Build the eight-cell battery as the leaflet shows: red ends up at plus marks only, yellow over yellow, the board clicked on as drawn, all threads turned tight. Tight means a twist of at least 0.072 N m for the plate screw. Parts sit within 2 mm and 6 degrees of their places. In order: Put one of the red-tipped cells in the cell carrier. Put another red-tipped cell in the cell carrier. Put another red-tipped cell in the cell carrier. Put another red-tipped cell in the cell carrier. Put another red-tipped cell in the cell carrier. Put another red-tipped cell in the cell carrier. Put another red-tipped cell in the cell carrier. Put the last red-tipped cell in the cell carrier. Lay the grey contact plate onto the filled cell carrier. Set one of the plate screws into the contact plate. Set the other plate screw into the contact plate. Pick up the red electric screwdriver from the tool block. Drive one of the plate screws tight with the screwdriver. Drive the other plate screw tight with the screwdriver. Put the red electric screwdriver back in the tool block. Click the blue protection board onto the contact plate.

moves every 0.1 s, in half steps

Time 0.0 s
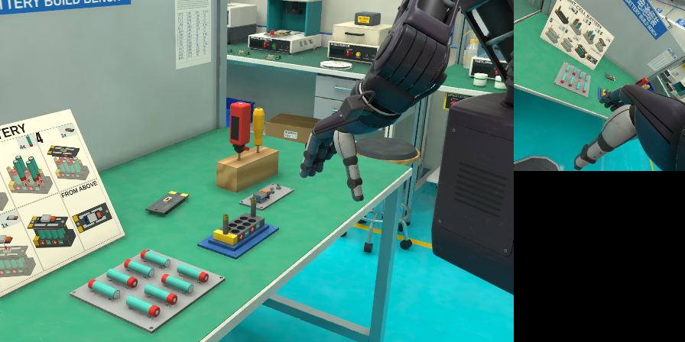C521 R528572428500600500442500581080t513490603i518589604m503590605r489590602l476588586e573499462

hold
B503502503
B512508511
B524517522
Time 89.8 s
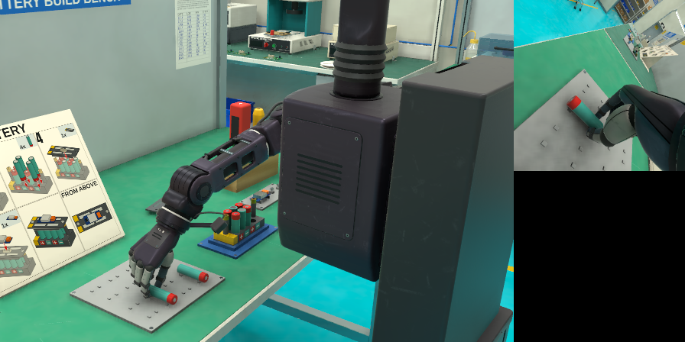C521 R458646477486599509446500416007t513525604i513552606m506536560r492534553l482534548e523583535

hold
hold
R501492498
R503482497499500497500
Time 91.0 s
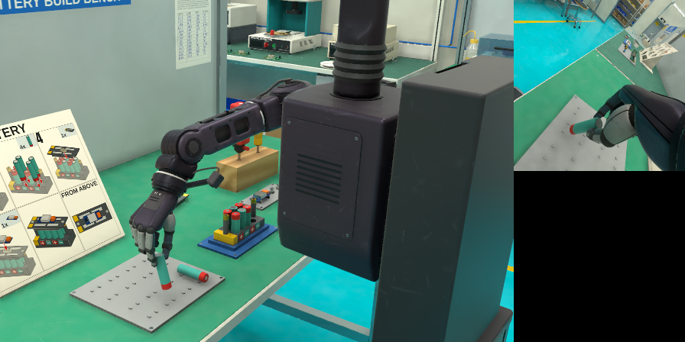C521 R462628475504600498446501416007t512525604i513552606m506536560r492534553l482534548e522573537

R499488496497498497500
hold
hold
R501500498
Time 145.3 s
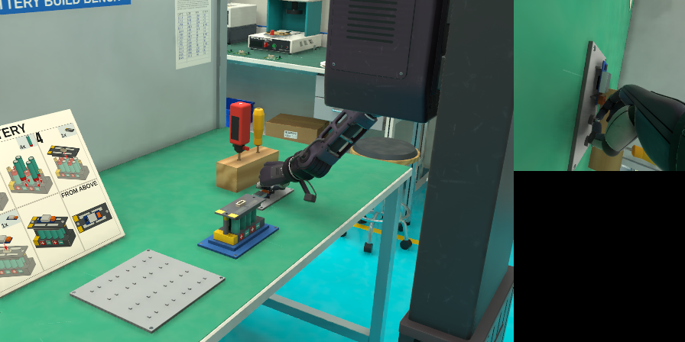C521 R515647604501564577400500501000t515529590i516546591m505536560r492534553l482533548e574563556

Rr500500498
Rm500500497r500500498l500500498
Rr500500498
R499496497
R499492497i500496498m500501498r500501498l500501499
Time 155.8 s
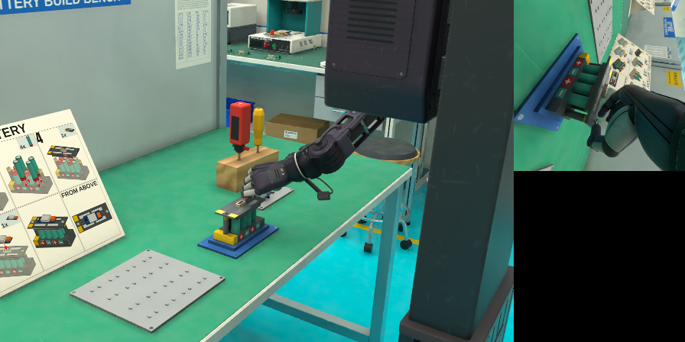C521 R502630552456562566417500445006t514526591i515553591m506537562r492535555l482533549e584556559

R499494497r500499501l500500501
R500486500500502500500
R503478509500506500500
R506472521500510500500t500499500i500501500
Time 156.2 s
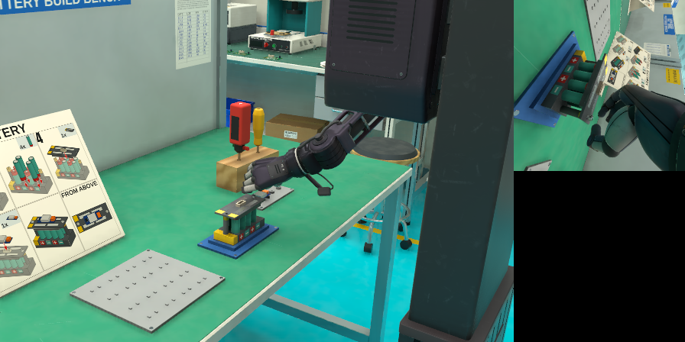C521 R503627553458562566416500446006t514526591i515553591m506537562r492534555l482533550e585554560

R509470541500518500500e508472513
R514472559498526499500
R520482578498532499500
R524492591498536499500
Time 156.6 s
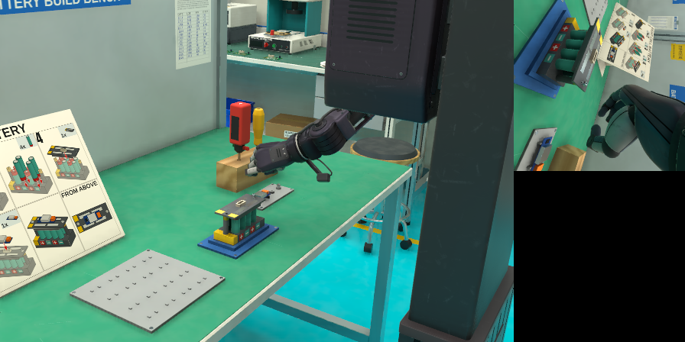C521 R507622567472563573407499464008t514525591i515554592m506537562r492534555l482533550e587549562

R525502595498534499500
R526506597498532499500
R524508597500532500500
R525510595501530498500e490496505
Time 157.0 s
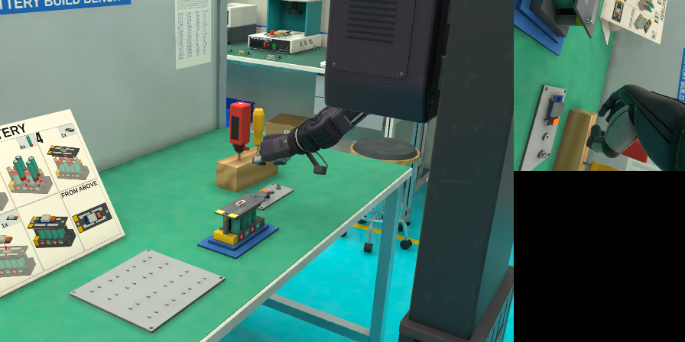C521 R513623588490564576401499487008t514525591i515554592m506537562r492534555l482533550e588547562

R523516588499526497500
R520524578498522499500
R518536565500516500500
R516546552500508500500
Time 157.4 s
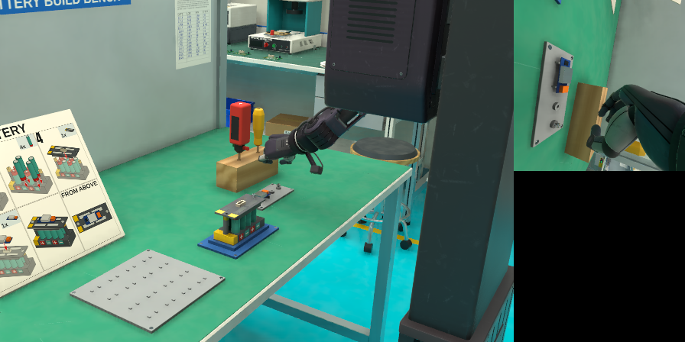C521 R518630604500564576400500501008t514525591i515554592m506537562r492534555l482533550e585549562

R512548540
R509542530
R506532519
R502520511
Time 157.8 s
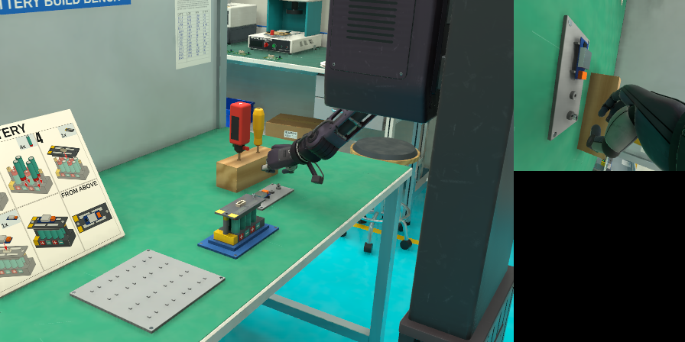C521 R519638610501565576400500501008t514525591i515554592m506537562r492534555l482533550e581556560

R501508504
hold
hold
R501506498
R501514498
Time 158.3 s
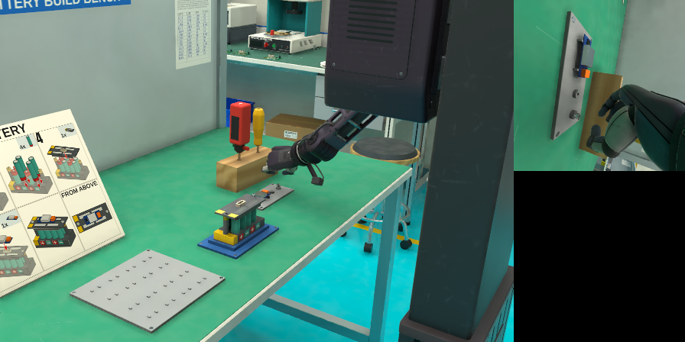C521 R519639611501565576400500501008t514525591i515554592m506537562r492534555l482533550e580557559

R499522497
R499526497
R501524498
R499522497
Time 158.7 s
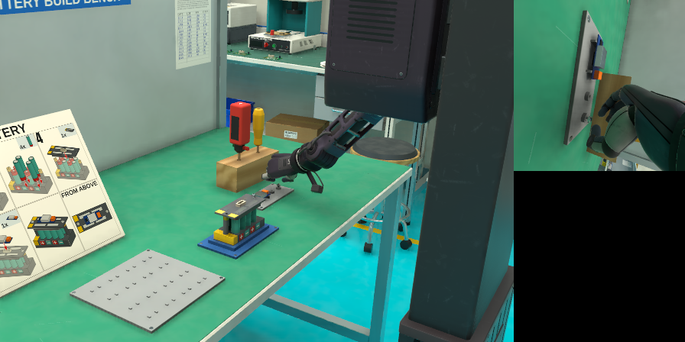C521 R519644611501565576400500501008t514525591i515554592m506537562r492534555l482533550e577562556

R499516497
R499510497
hold
hold
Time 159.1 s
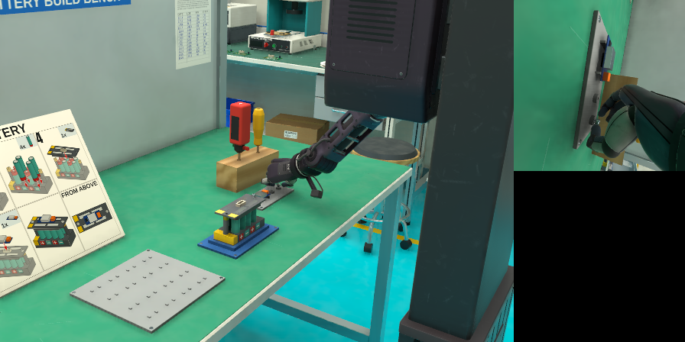C521 R519647611501565576400500501008t514525591i515554592m506537562r492534555l482533550e575564555

R501498498
Rt500505500i500495500
hold
hold
Rt500503500i501495500
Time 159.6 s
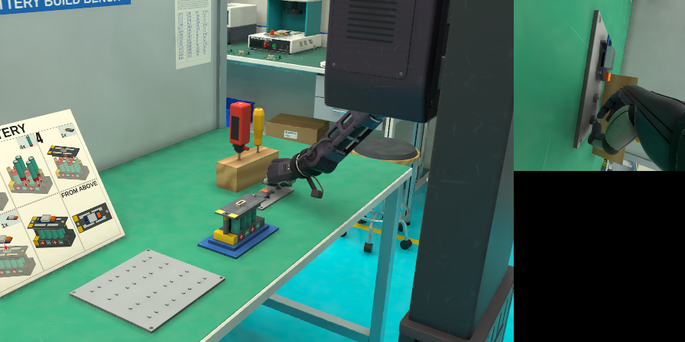C521 R520647611501565576400500501001t514529591i515549592m506537562r492534555l482533550e575564555

Rt500497500i501495500
Rt500498500i500499500
Rt500501498i500499498
Ri500499498m500500497r500500498l500501498
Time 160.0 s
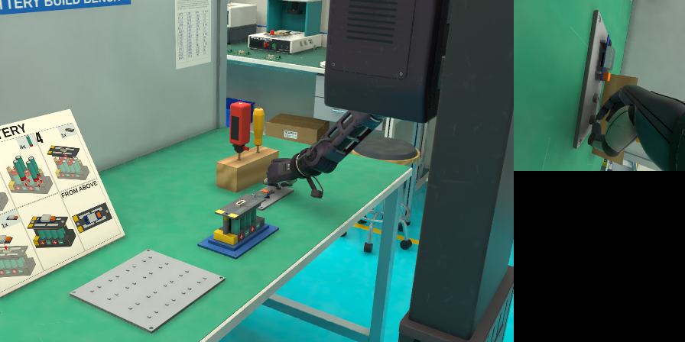C521 R520647611501565576400500501002t514528591i516547592m506537562r492534555l482533550e575564555

Rt500504499i500497499l501500498
Rr500500497l501500498
Rt500502500m500500498l500500498
Rm500500498
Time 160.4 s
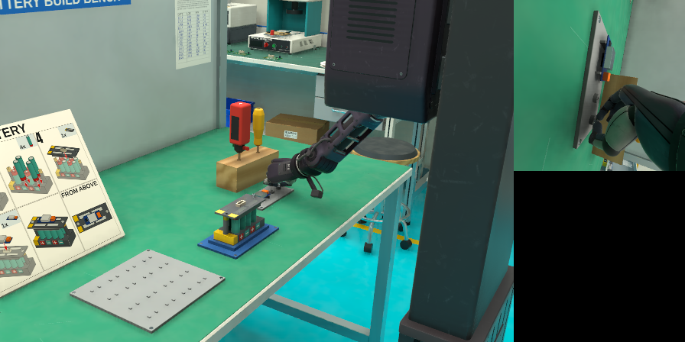C521 R520647611501565576400500501000t514529590i516546592m506537559r492534552l482533547e575564555

Rt501502499r500501499l500501499
Rr500501499
R499496497
R498492499e497492508
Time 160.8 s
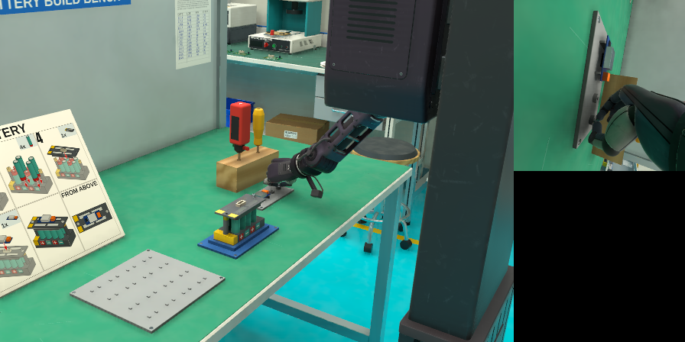C521 R520647611501565576400500501000t515529590i516546592m506537558r492534551l482534546e575564555

R498486499
R499482497
R499472497
R499464497
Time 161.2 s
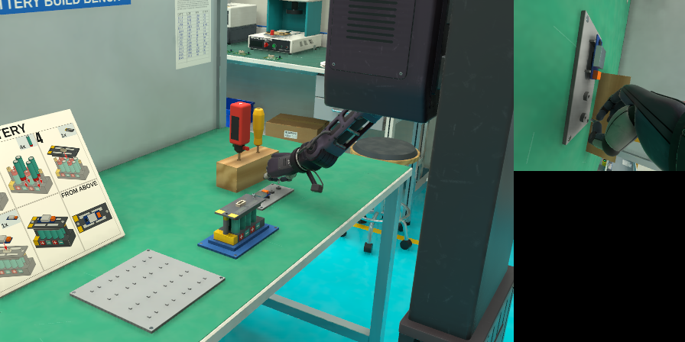C521 R519642611501565576400500501000t515529590i516546592m506537558r492534551l482534546e577560557

R499466497i501497498
R499474497
R499484497t500503499m500500499r500500499
hold
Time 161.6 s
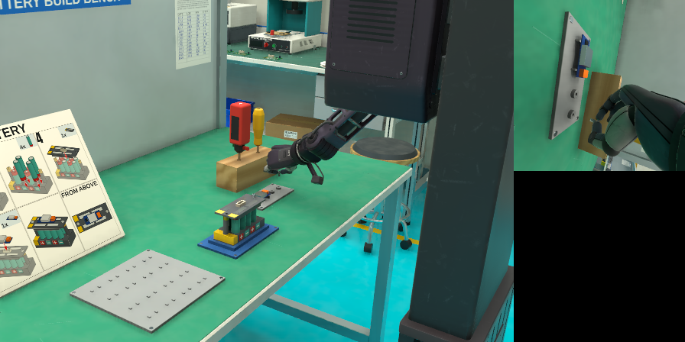C521 R519638611501565576400500501000t515529590i516546591m506537557r492534551l482534546e580556559

Rl500500499
hold
Ri500496498
R499494496r500501499
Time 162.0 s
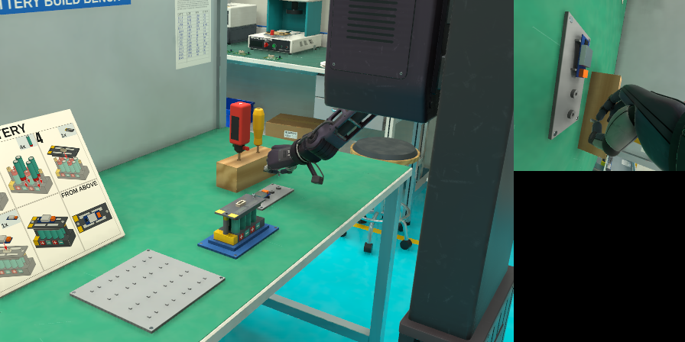C521 R519638611501565576400500501000t515529590i516546591m506537557r492534550l482534545e580556559

R496484488502496501500m500500499
R491470476506490502500
R487458462508484503500
R482452446508478503500t501504499
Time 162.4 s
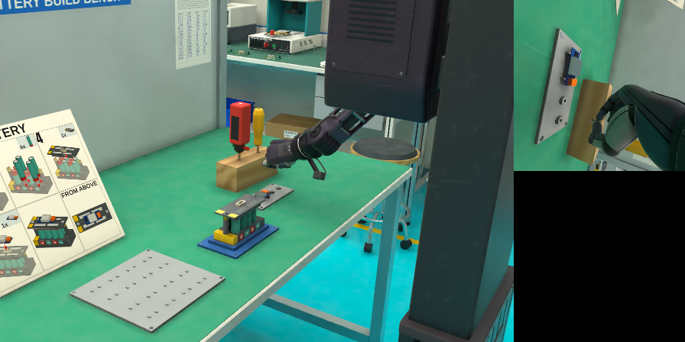C521 R518633607495562578400499495000t515529590i516546591m506537556r492535550l482534545e584553561

R475450430509476503500m500500499r500500499l500501499
R470460418509476503500t500505498i501495498
R467476409507478504500
R463488403507480504500e497508497
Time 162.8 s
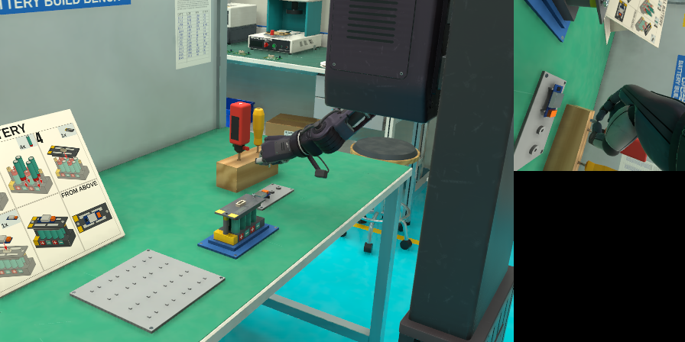C521 R511624588479557580403497477000t514529591i516546592m506537555r492535549l482535544e588549561

R460494400507480504500e487516496
R460496400508480503500
R462498399508480503500
R462498399508482503500
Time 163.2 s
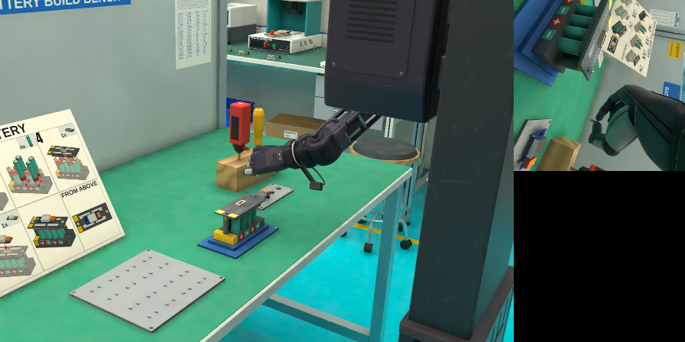C521 R504623570468553579406497465000t514529591i516546592m506537555r492535549l482535544e585554560

R462498399508482503500
R462498401508482503500e472534484
R461498402505482504500e470534483
R462500405505482504500e469536479
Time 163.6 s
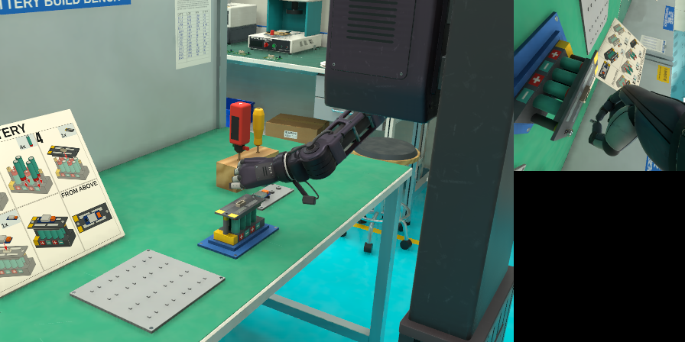C521 R494623547456548576413496452000t514529591i516546592m506537555r492535549l482535544e580561556

R467506411506484502500e468538475
R470510420504488501500e469536473
R475512437502494501500e473534474
R481512456502496501500e480526478
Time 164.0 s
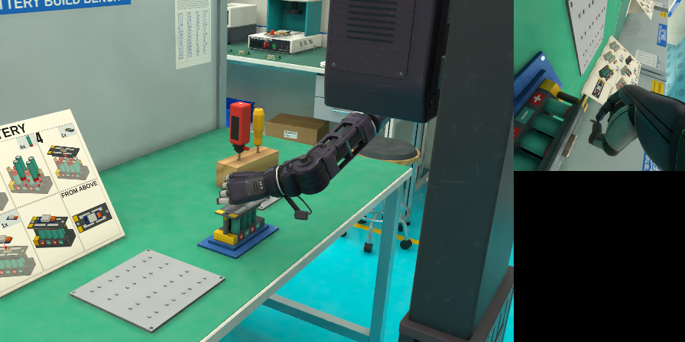C521 R489625533450545574416497446000t514529591i516546592m506537555r492535549l482535544e573569551

R489510471e486516485
R493506483
R498504493
hold
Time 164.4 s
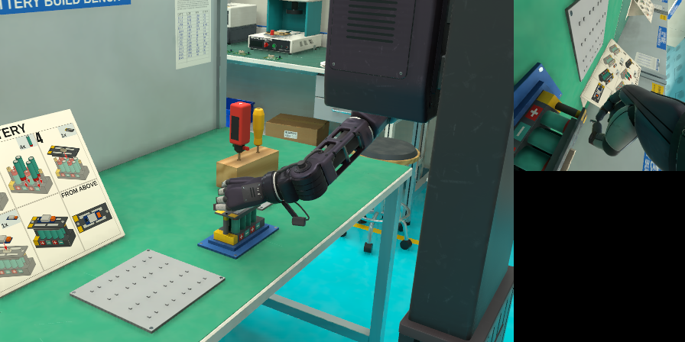C521 R487626529450545574417497445000t514529591i516546592m506537555r492535549l482535544e571571548

R499500497
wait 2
R501502498499500502500
R501504496497500503500
R501508496497500503500
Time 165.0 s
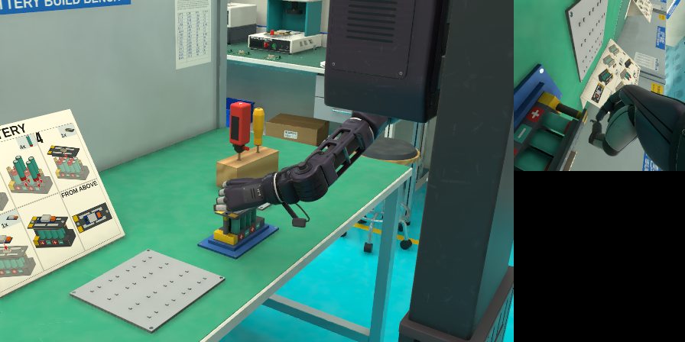C521 R488627529449545573417496445000t514529591i516546592m506537555r492535549l482535544e572571548

R501508498
R501508498
R501506498
hold
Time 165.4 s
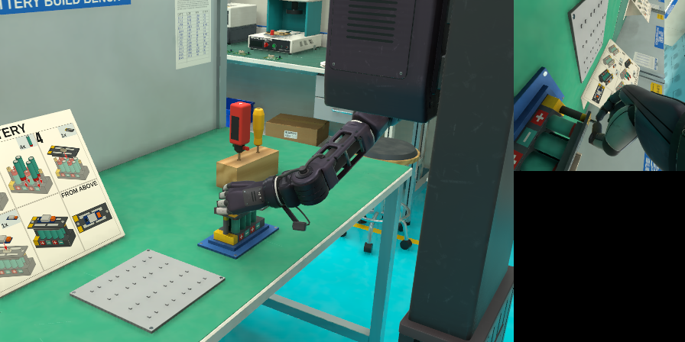C521 R488628529449545573417495445000t514529591i516546592m506537555r492535549l482535544e572572547

hold
hold
R500502500499500502500t502504498i501495496m500501499r499501499
R500502500501500503500
R500504500
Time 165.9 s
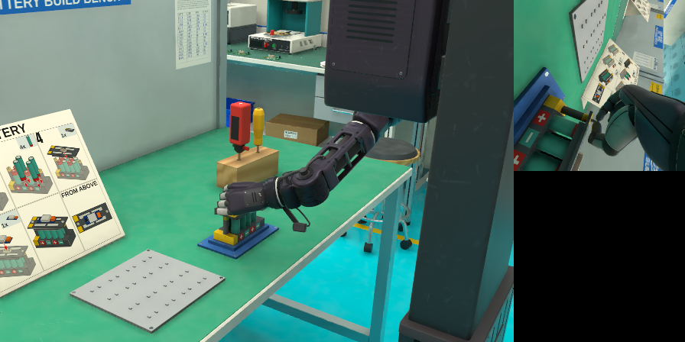C521 R488629529448545573417494445000t515529591i516546592m506537554r491536548l482535544e572572547

hold
R499502497
hold
hold
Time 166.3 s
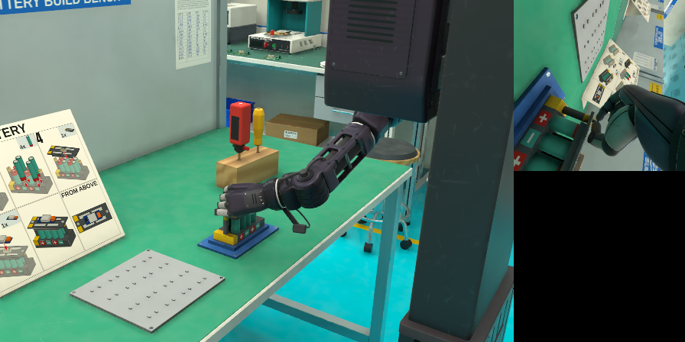C521 R488629529448544573417494445000t515529591i516545591m506538554r491536548l482535544e572573547

hold
Rt500502499i500498499
Rt499500500i500499500
Rt500498500i500502500
Rt500495500i499505500
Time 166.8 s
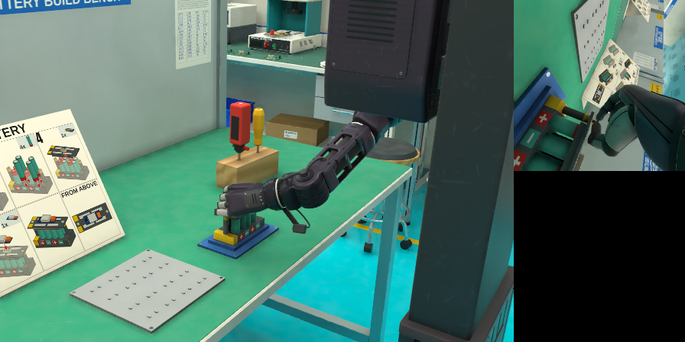C521 R488629529448544573417494445002t515528591i516546591m506538554r491536548l482535544e572573547

hold
Rt500499500i499505500m500499503r500500501l500499502
Rm500499505r500498505
Rm500499506
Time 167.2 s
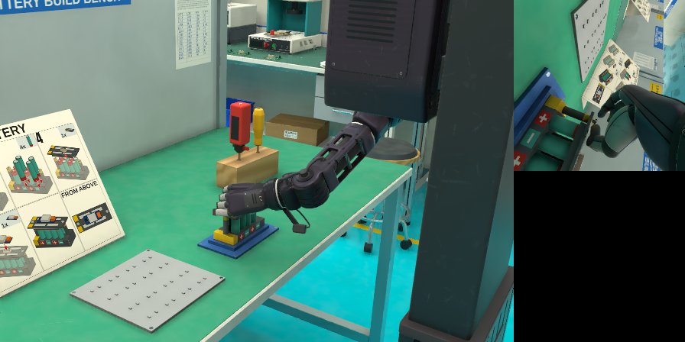C521 R488629529448544573417494445006t515525591i515552591m506537558r491535551l481534546e572573547

Ri500501500m499500505r500500503l500500501
Rr500500502l500500501
Rl500500501
Rm500500501r500499503l500500501
Rr500500501l501500501
Rr500500501l501500501
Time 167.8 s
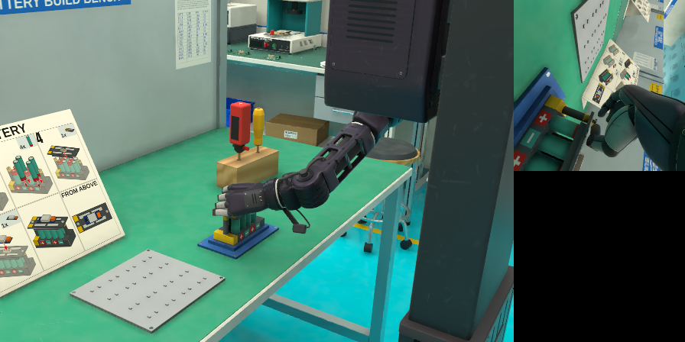C521 R488629529448544573417494445006t515526591i515553591m505537562r491534555l481534548e572573547

R498494499m500500501
R500484500t499494500i499506500l500500501
R500468506496504501500t498488500i498513500
R500452513489510501500t498488501
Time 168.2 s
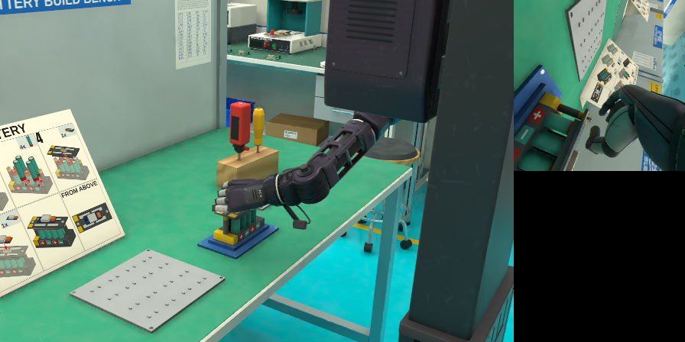C521 R488626530449545573416493446014t514521591i514558592m505536562r491534555l482534549e573571548

R499432523481518500500t499492500
R497418533475524498500e509460537
R497412547469528498500t500499499e507450542
R498414563462534500500e511446542
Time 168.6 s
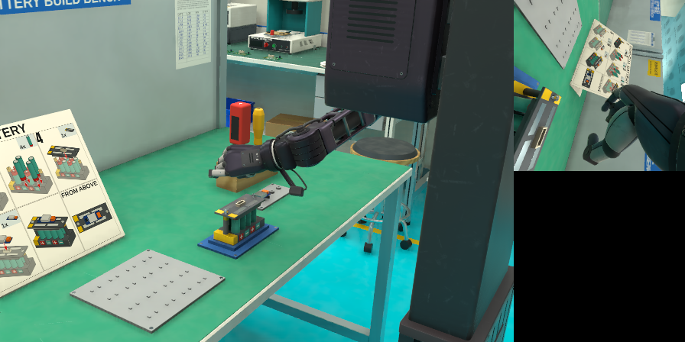C521 R488610537461558571409486461025t513513591i513566591m505537563r491534555l482534549e575564555

R500424576460536499500e514442539
R501436585460536499500e515440537
R502446596460538499500e518436534
R502454602458538499500e518438529
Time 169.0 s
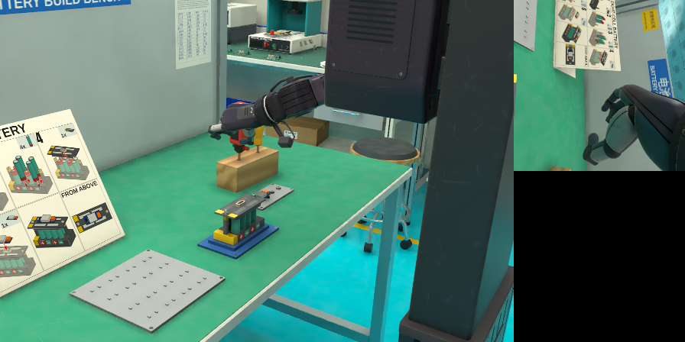C521 R489597554478578559403479492025t513513590i513566591m505537563r491534555l482534549e578551563

R502458606458540499500e517440525
R502460606458540499500e514444522
R503460604458538499500
R504460607460536499500
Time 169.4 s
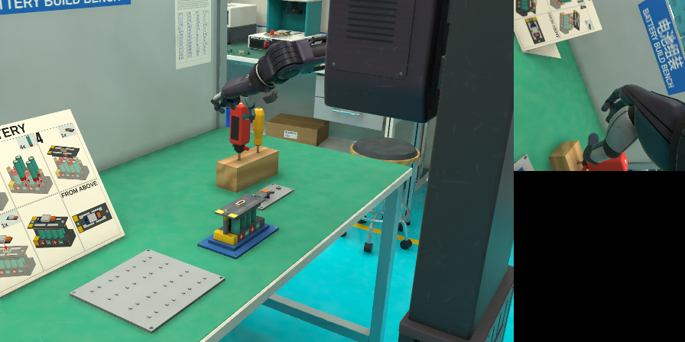C521 R490590576493593537405483525025t513513590i513566591m505537563r491534555l482534549e580540567

R504466601464532501500
R504476594468528500500
R504486588475524500500
R504494583479520499500
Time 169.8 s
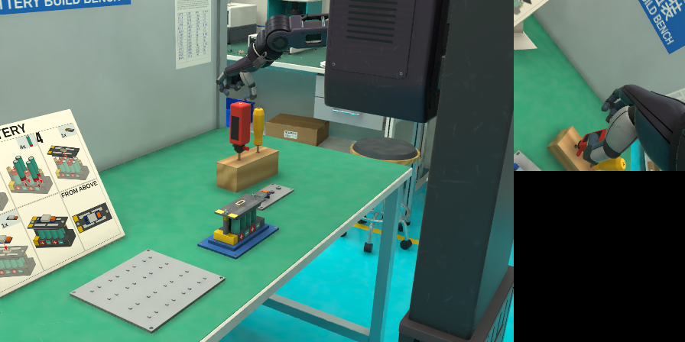C521 R491585596499599515412492547025t513513590i513566591m505537563r491534555l482534549e579535569

R503500579483516501500
R504504575487514500500
R504504569489512501500
R504502558490510499500
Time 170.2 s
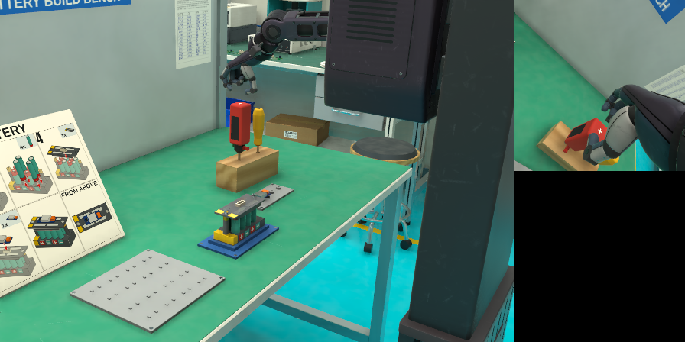C521 R492585612500600504418498557025t513513590i513566591m505537563r491534555l482534549e572535570

R503500541494506500500
R502500524496504501500
R502500511
hold
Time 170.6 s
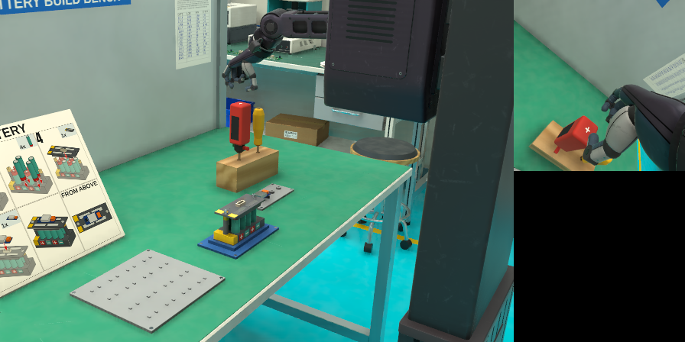C521 R492586618500600499419500559025t513513590i513566591m505537563r491534555l482534549e568535570

hold
R499498496
hold
Rt500500501i500501502
Rt501496507i500506508m500501510r500499504l500499501
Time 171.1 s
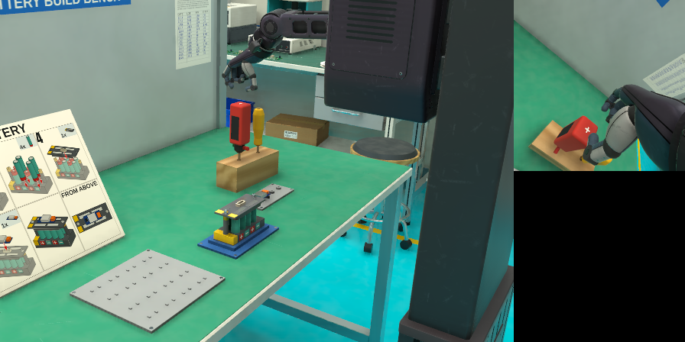C521 R492586618500600500420500559026t513513591i513566592m505537563r491534555l482534549e568535570

Rt502489512i502514513m499509527r500501522l502497511
Rt501481511i503518510m498533539r498523543l500506532
Rt500481506i504513505m499550531r498545542l496534540
Rt499488502i503506501m500538516r497554524l493556525
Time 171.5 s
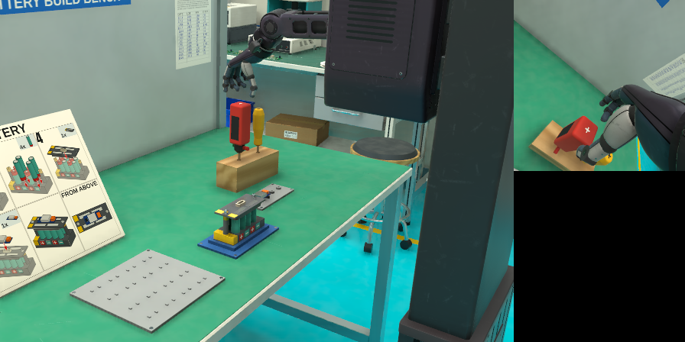C521 R492586618500600500419500559067t514495604i516586605m503564603r489552597l482539581e568535570

Rt498495500i502504499m500522502r500533505l493547506
Rt499498500m500510500r501516498l499524495
Rt499499500r501507499l500508496
R501502498t500510501i500496500m500495500r500497499l501498501
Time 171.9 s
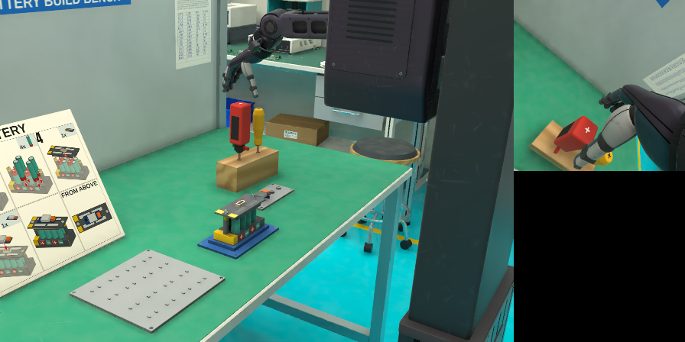C521 R492586618500600500419500559080t513490603i517586605m504589606r490588602l476586587e568535570

R501510498i500496500m500490500r500496500l500496502
R501520498503502499500t500512501i500491500m500489500r500489500l500493504
R501532498t500502501i500502499m500502500r500496500l500497501
R501540498t500516503i500495501m500499500
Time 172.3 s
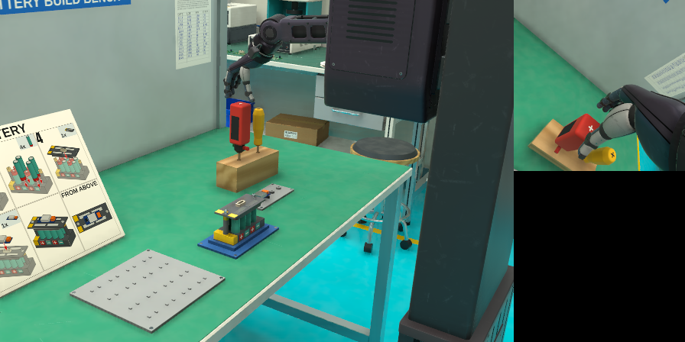C521 R492590618500600501420500560065t513501605i517578607m504579606r490580602l476580590e567537569

R501546496t500506500i500494499m500493500r500493500l500494502
R501548496t500500498i500495499m500494500r500496500l500499501
R501548498
R501542498i501501499m500499500r500499500l500502499e487512496
